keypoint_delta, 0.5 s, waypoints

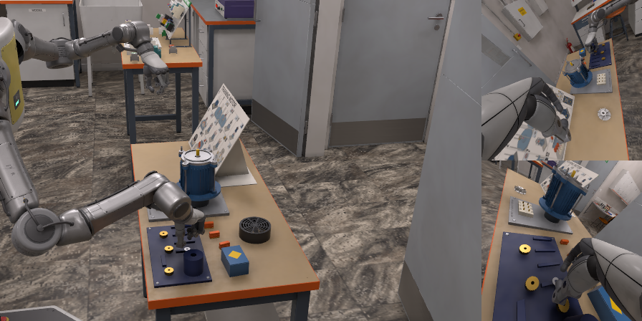R -127 919 1366, -6 100 5, 46 -2 89, 9, tips 17 33 122, 18 69 124, 7 47 80, -11 43 71. L -293 655 1947, 0 100 0, -78 0 63, 8, tips 17 -34 123, 18 -68 124, 7 -47 80, -11 -44 71. Base. Camera 963, 2 43 90, 100 -4 0

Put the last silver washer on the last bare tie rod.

R500524500502499505498499497t500500500i500500500m500500500r500500500 L500500500503500497496500503t499500500i500500500m500500500r500500500 B500500500
